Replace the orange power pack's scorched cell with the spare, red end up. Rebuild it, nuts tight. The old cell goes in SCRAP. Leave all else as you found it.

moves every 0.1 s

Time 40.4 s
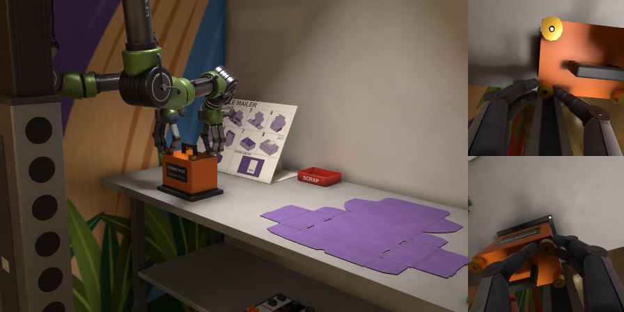C513 R481584643501600499546499411023t500479644i512518645m488519645e445526555 L444585651500600500564501423024t500521644i512480646m488480646e356526623

R500499500501565500500t500502501i500498501m500498501 L500499499499565499500t500498502i500504501m500503501
R500499500502565499500i500498501 L499499499499565500500t500498501i500504500
R499498501502554499500 L499499499499555500500t500497501
R499498501502536499500t500499500i500501500m500501500 L499498499499536500500t500497499i500502499m500502499
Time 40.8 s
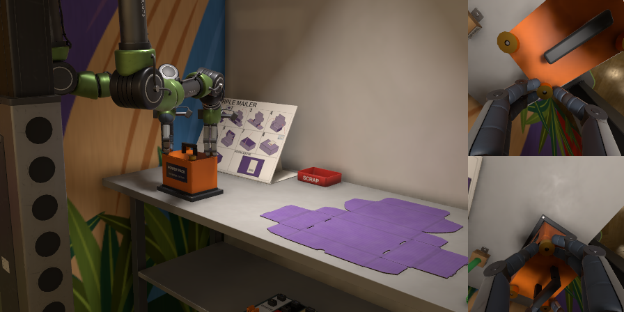C513 R481584643500600499482499402020t500480645i512517646m488518647e441526549 L444585651501600500503500400020t500519646i512482646m488482647e366526628

R499498501502508500500t500505498i500497499m500497499 L499499499499508500500t500491497i500507498m500507498
R498499500501479500500t500512495i500491497m500490496 L500499499500478501500t500486494i500512496m500511496
R498500499500456500500t500519492i500486495m500484494 L500499499500456501500t500485493i500514495m500513495
R498499499500443500500t500514494i500489495m500487495 L500499499500443500500t500486494m500512495
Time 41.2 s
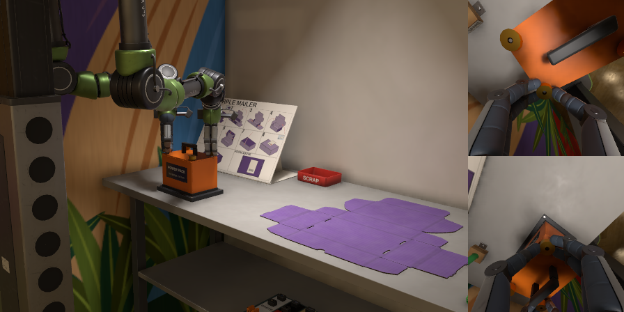C513 R481584643501600499502499400014t500484643i512514645m488516646e441526549 L444585651499600500524500403015t500516644i512484646m488484646e365526628

R498499500500437500500i500490496 L500499499500438500500m500512496
R498499500501435500500t500516493i500490496m500487495 L500499500500436499500
R498499499501434501500 L500499500500435499500
R499499499501435501500 L500499500500435499500
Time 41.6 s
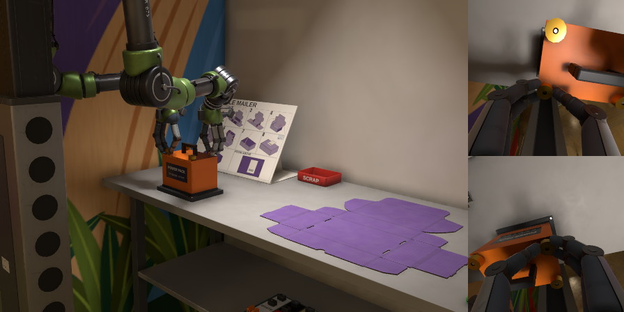C513 R481584643502600500565499424014t500484643i512514645m488516645e445526556 L444585651499600500580501440015t500517644i512484646m488485646e355526623

R499498499500445501500t500508497i500495498m500493498 L500498500500445499500t500492497i500506498m500506498
R499498499500463501500t500500501i500500501m500500501 L500498499500463499500t500499500i500499500m500499500
R499499499500491501500t500499500i500501500m500501500 L499499499500491499500t500501500i500498500m500498500
R500499499500521501500t500498500i500502500m500502500 L499499499500521499500t500502500i500497500m500497500
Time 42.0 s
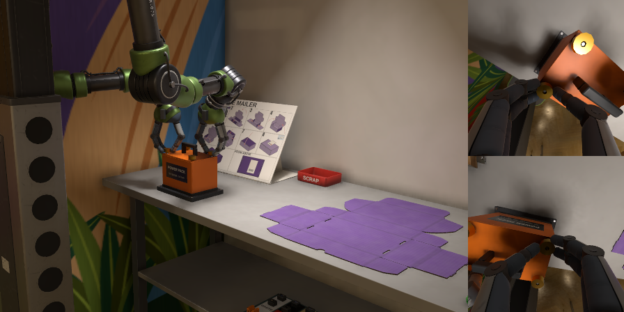C513 R481584643501600501587499452018t500482644i512516646m488518646e449525562 L444584651499600499596500471019t500519645i512482646m488483646e349525620

R500500500500544500500t500497499i500503499m500503499 L499499499500544499500t500503500i500497500m500497500
R500499500500557500500 L499499498500557499500t500503500i500496500m500496500
R500499500500562500500 L499499498500563499500t500503500m500496500
R500499500501564500500t500498501i500504501m500502501 L499499498500565499500i500497500
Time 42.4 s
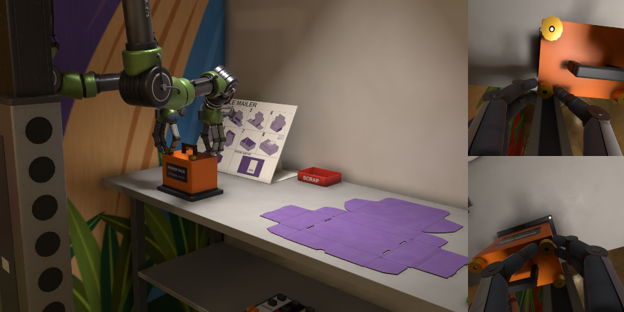C513 R481584643501600499553499415023t500480643i512518645m488520646e445526555 L444585651499600500570501429026t500522645i512479646m488479646e356526623

R500499500502564500500t500500502i500499502m500497501 L500499499499565499500t500497501i500504500m500505500
R499499500502564500500m500497501 L500499499499565500500t500497501i500504500m500505500
R499499500502554499500t500502501i500496500m500496500 L500499499499554500500t500496500m500505500
R499499501502536499500t500504501i500497500m500497500 L499499499499536500500t500499500i500500501m500501500
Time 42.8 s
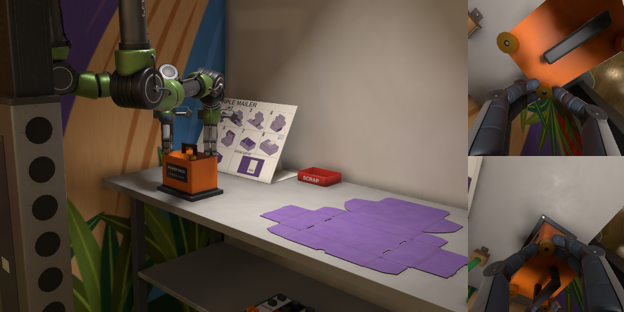C513 R481584643500600499483499402020t500480645i512517647m488518647e441526549 L444585651500600500504500400020t500519645i512481646m488483647e366526628

R499499501502509500500t500504499i500496499m500496499 L499499499499508500500t500494498i500504499m500504499
R498499500501479500500t500511496i500491497m500491497 L500499499500479501500t500487495i500509497m500510497
R498499499500456500500t500512494i500488496m500488496 L500499500500456501500t500481491i500515494m500515494
R498499500500443500500t500511495i500490496m500490496 L500499500500443500500t500489496i500509497m500510496
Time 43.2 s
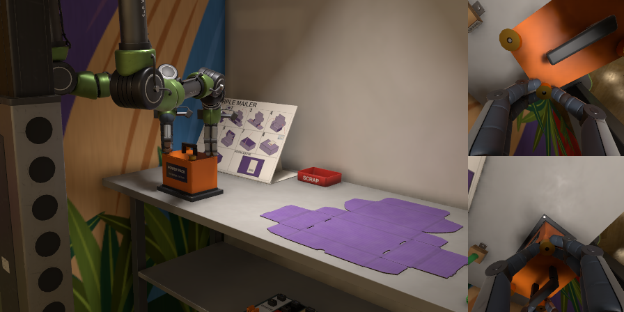C513 R481584643501600499502499400014t500483644i512514646m488515646e441526549 L444585651499600500523500403013t500515644i512484646m488485646e365526628

R498498500500437500500t500510496i500492497m500492497 L500499500500437500500t500493497i500505498m500507497
R498498500501435501500t500512496i500492497m500492497 L500498500500435499500t500492497i500506498m500508497
R498498500501435501500t500514495i500491497m500490497 L500499500500435499500t500490496i500507498
R498498499501435501500t500511496i500492497m500492497 L499499500500435499500t500487495i500509497m500510496
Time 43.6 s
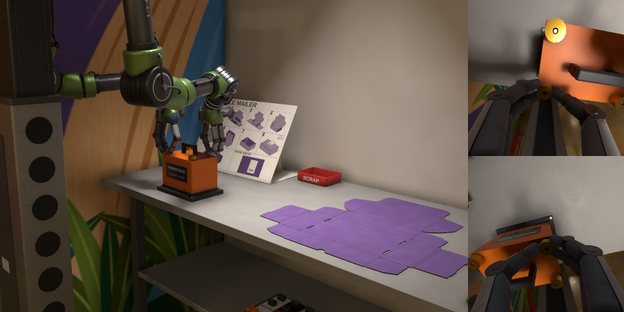C513 R481584643501600499565499424014t500483644i512514646m488515646e445526556 L444585651499600500580501440014t500516644i512484646m488485646e355526622

R498498499501445501500t500506498i500496499m500496499 L499498500500445499500t500493497i500504498m500505498
R499498499500463501500t500499500i500499500m500500499 L499498499500463499500t500501500i500499500m500499500
R499498500500491501500t500498500i500501500m500501500 L499499499500491499500t500502500i500498500m500498500
R500499500500521500500t500497500i500502500m500503500 L499499499501521499500t500503500i500497500m500497500
